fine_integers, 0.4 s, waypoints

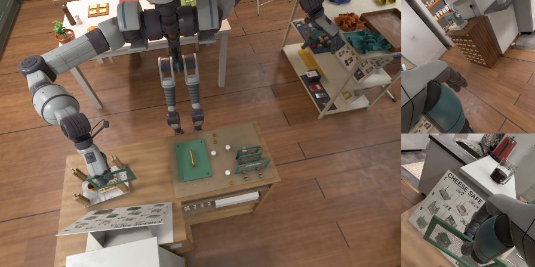R 768 -328 294, 2 1 -100, 97 23 2, 1, tips 21 47 153, 29 70 153, 6 68 152. L 267 739 409, 0 1 -100, -38 -92 -1, 119, tips 22 14 152, 30 -130 154, 6 -130 154. Base. Camera 1173 57 1210, -52 3 -86, 12 99 -4
76791,-32829,29406,19438,24515,274,140,2114,4724,15293,2925,6964,15335,603,6844,15180,26677,73910,40920,-30729,6071,60,11900,2153,1360,15192,2990,-12960,15360,580,-13013,15448,0,0,0

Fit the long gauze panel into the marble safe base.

76869,-44203,28841,19108,24696,310,0,2231,5691,15008,2913,6430,15140,589,6466,14987,26712,73938,40942,-30723,6065,84,11900,2153,1360,15192,2990,-12960,15360,580,-13013,15448,3,-1,1
